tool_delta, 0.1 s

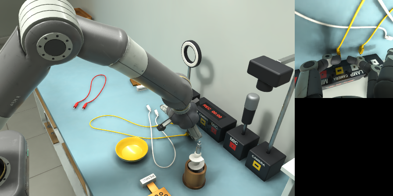R 150 662 757, 24 87 42, -50 -26 83, 14, tips 0 -20 157, 30 125 157, 0 18 160, -30 122 159. Base. Camera 689, 0 57 82, 100 0 0

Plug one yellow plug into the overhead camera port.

R503501504500500500501t500499501i500500500m500500500r500503497 B500500500
